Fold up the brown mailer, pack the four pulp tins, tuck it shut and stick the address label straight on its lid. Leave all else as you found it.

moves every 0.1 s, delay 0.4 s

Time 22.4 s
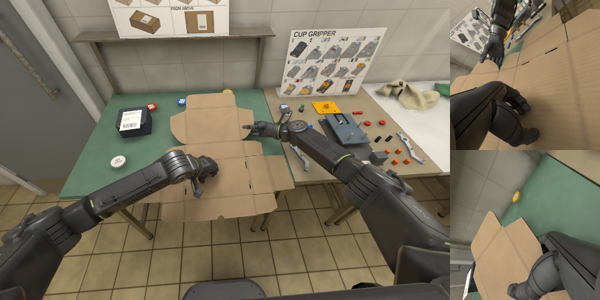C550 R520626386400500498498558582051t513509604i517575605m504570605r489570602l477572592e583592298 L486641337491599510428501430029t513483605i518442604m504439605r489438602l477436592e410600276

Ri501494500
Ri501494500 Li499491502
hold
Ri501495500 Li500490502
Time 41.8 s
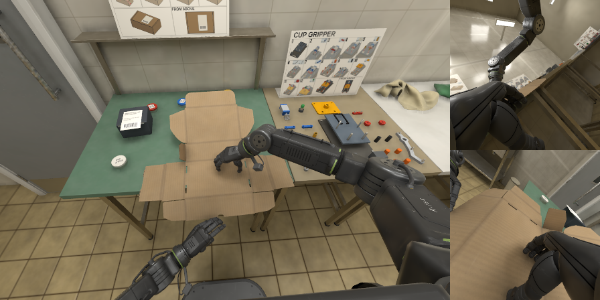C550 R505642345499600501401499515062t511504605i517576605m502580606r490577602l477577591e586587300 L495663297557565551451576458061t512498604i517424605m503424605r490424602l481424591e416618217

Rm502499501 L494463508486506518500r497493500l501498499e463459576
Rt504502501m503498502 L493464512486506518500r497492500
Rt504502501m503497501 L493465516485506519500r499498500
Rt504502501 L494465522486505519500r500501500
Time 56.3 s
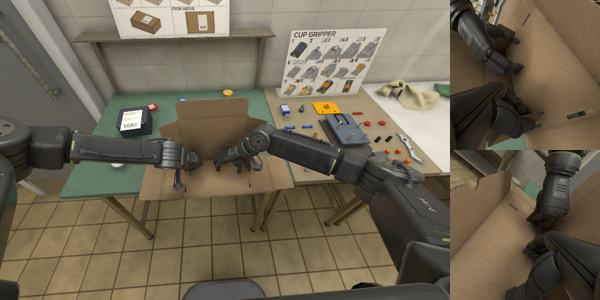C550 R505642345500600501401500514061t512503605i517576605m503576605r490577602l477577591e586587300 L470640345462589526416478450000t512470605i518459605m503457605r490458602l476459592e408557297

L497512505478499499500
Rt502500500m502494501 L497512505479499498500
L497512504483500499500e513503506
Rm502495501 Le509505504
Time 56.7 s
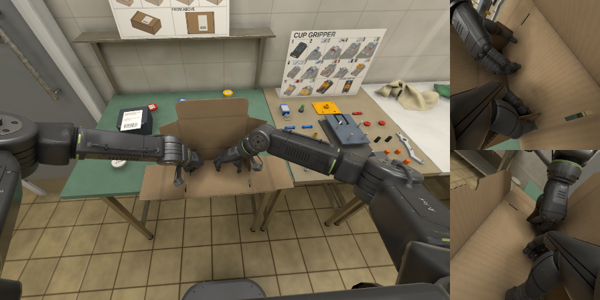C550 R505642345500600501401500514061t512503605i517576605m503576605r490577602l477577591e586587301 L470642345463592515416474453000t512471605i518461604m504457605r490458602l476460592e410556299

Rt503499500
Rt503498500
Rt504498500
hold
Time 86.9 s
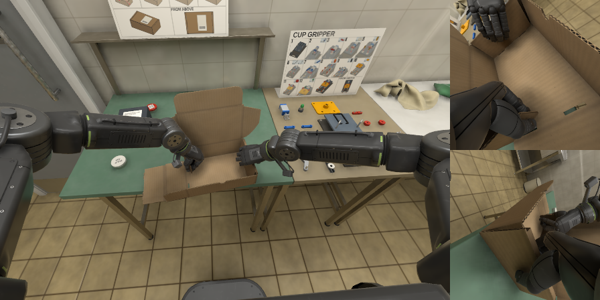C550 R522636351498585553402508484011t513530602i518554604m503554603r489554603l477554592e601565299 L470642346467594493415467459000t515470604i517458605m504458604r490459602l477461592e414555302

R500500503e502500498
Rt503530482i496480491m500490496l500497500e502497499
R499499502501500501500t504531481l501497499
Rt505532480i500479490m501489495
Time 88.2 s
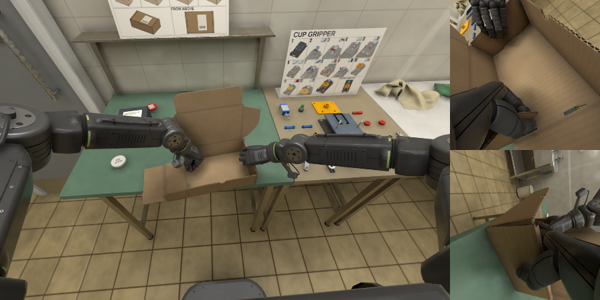C550 R523636352486581557402499478004t513534602i517550605m504550604r490551602l477551592e604565297 L470642346468594493415467459000t514470604i517459605m504458604r490459602l477461592e415555302

Rt503506499i499497499l500501500 Lt499489497
R499515503t503508498i500497499m500501501r500499500l499501500 Lt499491497i500504498
R500514503500500499500t502508498r500499500l499500500 Lt500497499i500502499
Rt502507497l499501500 Lt500501500i499500500m499500500r500499500
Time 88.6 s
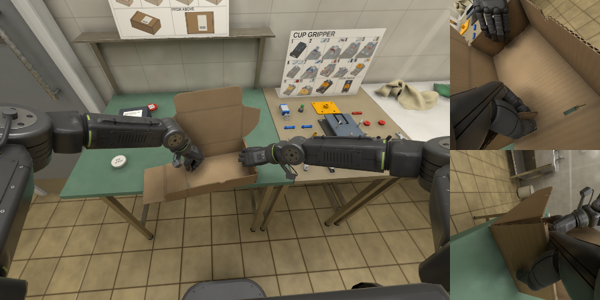C550 R523639353486580558403499477005t511531603i518549604m503549603r490550601l478550591e603567298 L470642347468594492415467459000t514470604i517458605m503458604r490459602l477461592e415555302

Lt500501500i500498501m499499500r500498500l500498500
Rt502506498i500497499r500499500l499500500 Lt499501500i500497501m499498500r500497500l500497500
Rl501500500 Lt499501500i500496501m499497500r500497500l499497500
Lt499503500i500490501m500492501r500492500l500494500
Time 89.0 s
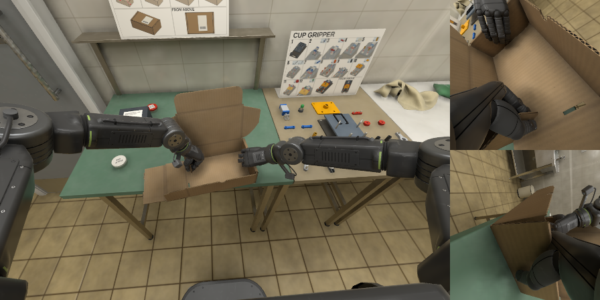C550 R523640353487581557403499478006t511531604i517549604m504550604r490550602l477550592e602568299 L470642347467594493415467459001t514472604i518459605m504457604r490459602l477461592e415555303

Rl501500500 Lt498509499i500478499m500487501r500489500l499484500
Lt498510499i501475498m501488501r500490500l500484500
Lt497509499i501474499m500487502r500490501l500489500
Lt499503500i501476501m500487504r499493501l500494500
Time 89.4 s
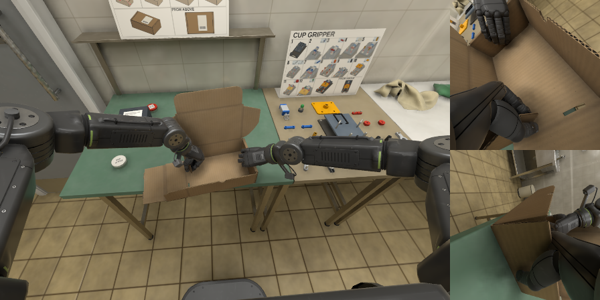C550 R523640353487581557402500478006t511531603i518549605m504550604r490550602l477551592e602567299 L470642347467594492415467460006t515476605i517459605m503455604r490456602l477458592e415555303

Lt500499501i501478503m501486505r499492501l500494500
Lt500494501i500490506m500491505r499494501l500497500
Lt501491500i500492506m500494504r499496501
Lt501488498i500496505m500496503r500497501
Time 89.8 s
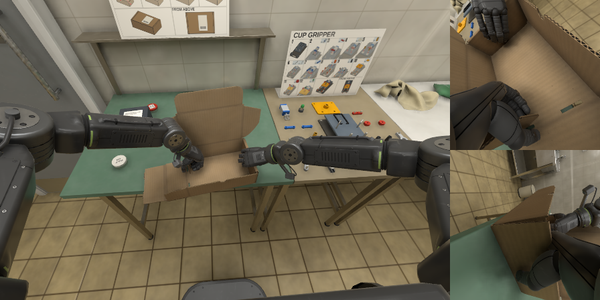C550 R523640354487581557402500478007t511531603i518549604m504550604r490550602l477551592e603567299 L470642346466594491415465460026t512486604i517446600m503449601r490446601l477442592e416555303

Lt501489498i500496504
L497510500500500501500t500494499m500495503
L497497498505498501500t499500500i500493504m500494503
L498482495512496500500t499506501i500491504m500492503r500496501l500499500
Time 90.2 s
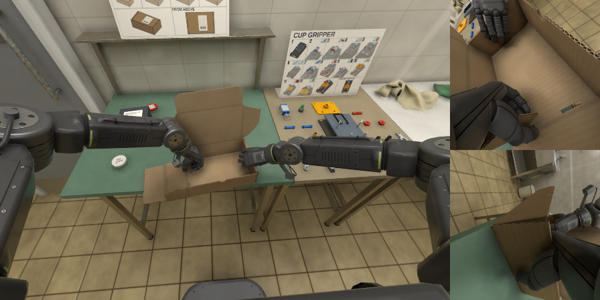C550 R523640353487581557402500478007t511531603i518549604m504550604r490550602l477551592e602568299 L470642347466594491415466460019t513480605i517448601m504448602r489443601l477439592e416555303

L501467492517495499500t499509501i501490503m500492502r500497500e481467490
L504457490519497499500t500507501i501495501m500497500r500499500e480465488
L506454484519502501500t500507501i500495500m500495500r500496500l500497500e481468487
L505457478517507503500t500503500i500498500m500498500r500499500l500498500
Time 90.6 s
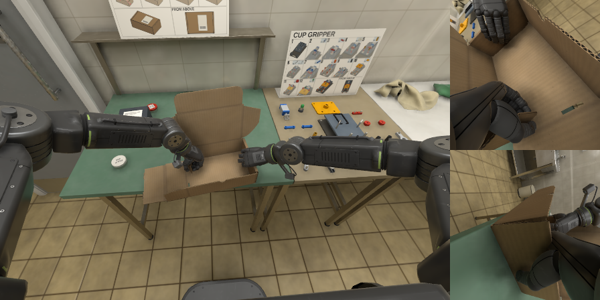C550 R523640353487581557402500478007t511531603i518549604m504550604r490550602l477551592e602567298 L470641346466594493416467458014t513473603i517448603m504446604r490442602l477439592e415554302

L505467476512506498500t500505500i500496500m500495500r500496500l500496500
L505478475506503491500t500502500i500499500m500498500r500499500l500498500
L505487475500499484500t500504500i500496500m500496500r500496500l500496500
L505492475497496480500i500498500m500498500r500498500l500498500
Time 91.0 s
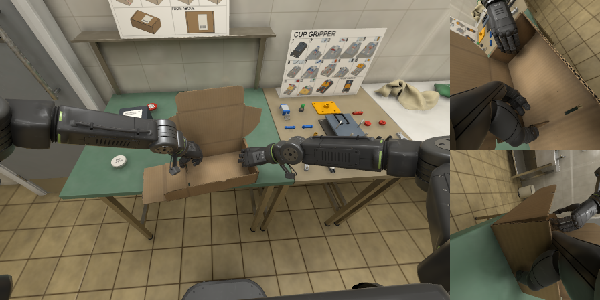C550 R523640353487582556402500478007t511530603i518549604m504550604r490550602l477551592e603567298 L471628342466593512416476451030t512482605i518439605m504439605r490438602l477437592e409545298

L505494476496495478500t500504500i500496500m500496500r500496500l500496500
L505495476496495477500t500502500i500498500m500498500r500498500l500498500
L505495476496495477500t500504500i500496500m500497500r500496500l500497500
L506496475496496477500t500502500i500498500r500498500
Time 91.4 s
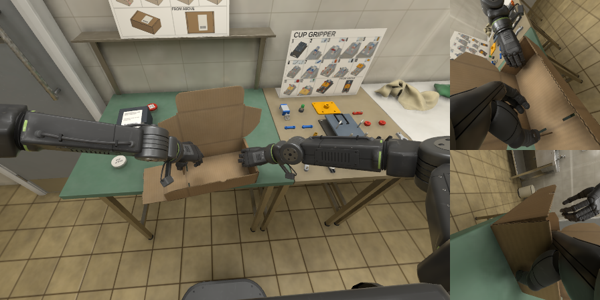C550 R523640353487582556402500478007t511530603i518549604m504550604r490550602l477551592e603567298 L473621334476595520413488452037t512485604i518436605m504435605r490436602l477433592e402542293

L508498472496495479500t500504500i500496500m500496500r500496500l500497500
L512501468497495482500i500498500m500498500r500498500
L517505462499494487500t501505500i500495500m500495500r500495500l500496500
L522511457500494491500t501502500i500498500m500498500r500498500l500498500
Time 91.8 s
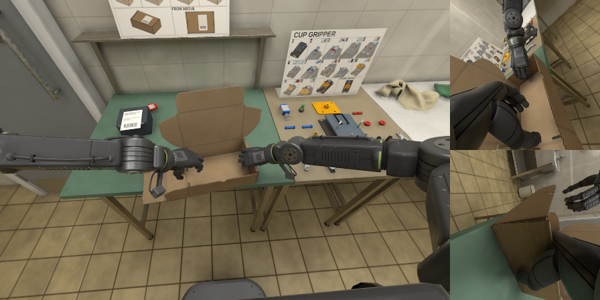C550 R523640353487582556402500478007t511530603i518549604m504550604r490550602l477551592e603567298 L475619326498599516415507447044t512489604i518432605m503432605r490432602l477430592e392548285

L523520461501494495500t500504500i500496500m500496500r500495500l500498500e503542493
L521531468i500498500r500498500l500499500e507542497
L517542478t500504500i500496500m500496500r500496500l500497499e511541499
L513547486500499499500e512539498
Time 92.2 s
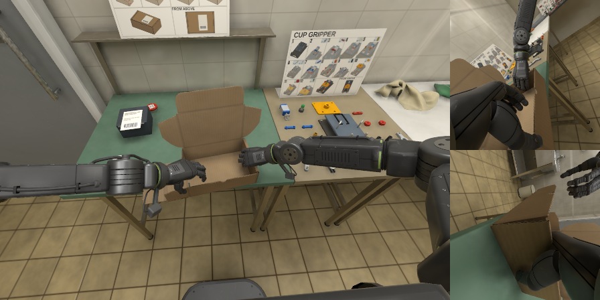C550 R523640353487582556402500478007t511530603i518549604m504550604r490550602l477551592e603567298 L480619315516598514421521442052t512493604i518428605m503428605r490428602l477426592e386557277

L507534497
L502515508
L498498516499500501500
R500511501 L495492518
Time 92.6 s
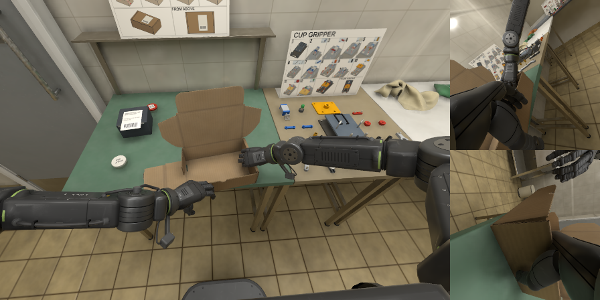C550 R523640353487582556402500478007t511530603i518549604m504550604r490550602l477551592e603567298 L486631305518597515424524439060t513497605i518424605m503424605r490424602l477423591e389573275

L486495510498501503500
L478500500497501504500
L480503495
L487502496
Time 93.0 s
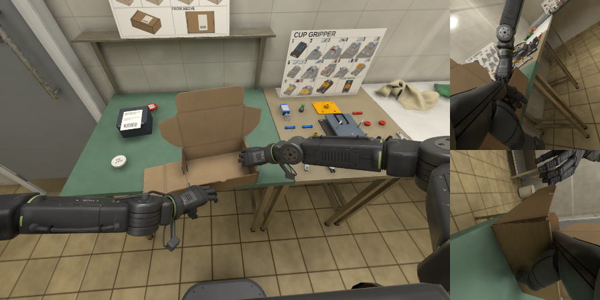C550 R523640353487582556402500478007t511530603i518549604m504550604r490550602l477551592e603567298 L487634307518597515425524439061t513497604i518424605m503424605r490423602l477422591e390575275

hold
Rr500499500
hold
hold
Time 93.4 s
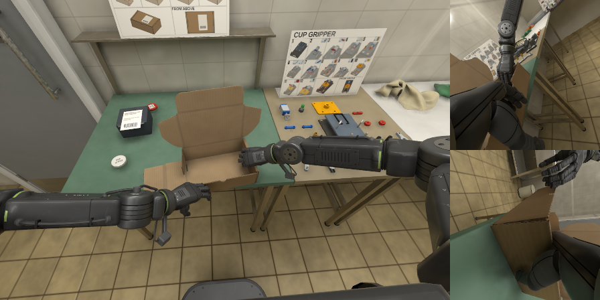C550 R523640353487582556402500478007t511530603i518548604m504550604r490550602l477551592e603567298 L481633307515598513423520439061t513497604i518424605m503424605r490423602l477422591e387570274

hold
L501501502500501500500
hold
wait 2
R501509501t503510497i500496499m500499500r500498499 L481506497497502504500
